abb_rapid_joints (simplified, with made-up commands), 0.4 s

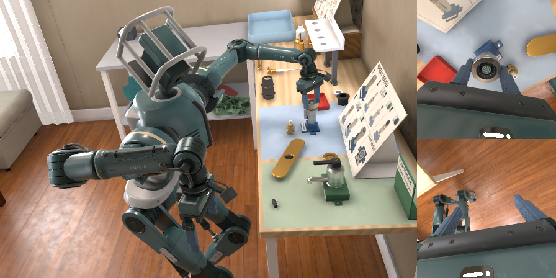R joints 16 124 -2 104 125 -96 10, 317 -450 327, 0 0 -100, 0 -100 0, 110. L joints 115 82 -116 94 -87 84 156, 425 495 124, 9 -1 -100, -57 -82 -4, 55. Torso joints 305. Base. Camera 645 -1052 1023, -35 75 -55, 93 34 -13
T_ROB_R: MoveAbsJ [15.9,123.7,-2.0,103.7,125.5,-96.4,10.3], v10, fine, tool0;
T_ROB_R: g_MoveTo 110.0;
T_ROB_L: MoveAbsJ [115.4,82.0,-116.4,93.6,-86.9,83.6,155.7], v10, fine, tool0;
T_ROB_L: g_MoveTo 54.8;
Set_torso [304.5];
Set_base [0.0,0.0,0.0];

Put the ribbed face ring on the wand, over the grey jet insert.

T_ROB_R: MoveAbsJ [15.8,123.7,-2.0,103.7,125.5,-96.4,10.3], v10, fine, tool0;
T_ROB_L: MoveAbsJ [114.3,78.3,-116.8,90.3,-85.6,86.8,155.6], v40, fine, tool0;
T_ROB_L: g_MoveTo 43.9;
